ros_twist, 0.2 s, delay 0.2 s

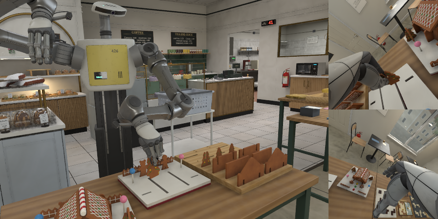R 603 -201 1323, 0 0 -100, 100 0 0, 104, tips 9 -10 133, 25 112 135, 7 113 135, -11 113 131. L 651 134 936, -1 19 -98, -93 -36 -5, 0, tips 17 -41 134, 18 -58 136, 7 -48 68, -11 -46 61. Base. Camera 1492 -14 1298, -96 22 -19, 23 97 -4

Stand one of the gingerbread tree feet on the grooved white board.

right_twist: {linear: {x: 0.000, y: 0.000, z: 0.000}, angular: {x: 0.00, y: 0.00, z: 0.00}}
right_gripper: {position: 0.104}
right_thumb: {thumb_x: 0.000, thumb_y: 0.000, thumb_z: 0.000}
right_index: {index_x: 0.000, index_y: 0.000, index_z: 0.000}
right_middle: {middle_x: 0.000, middle_y: 0.000, middle_z: 0.000}
right_ring: {ring_x: 0.000, ring_y: 0.000, ring_z: 0.000}
left_twist: {linear: {x: 0.011, y: -0.027, z: -0.063}, angular: {x: 0.01, y: -0.01, z: 0.01}}
left_gripper: {position: 0.000}
left_thumb: {thumb_x: 0.000, thumb_y: 0.000, thumb_z: 0.000}
left_index: {index_x: 0.000, index_y: 0.000, index_z: 0.000}
left_middle: {middle_x: 0.000, middle_y: 0.000, middle_z: 0.000}
left_ring: {ring_x: 0.000, ring_y: 0.000, ring_z: 0.000}
cmd_vel: {linear: {x: 0.000, y: 0.000}, angular: {z: 0.00}}
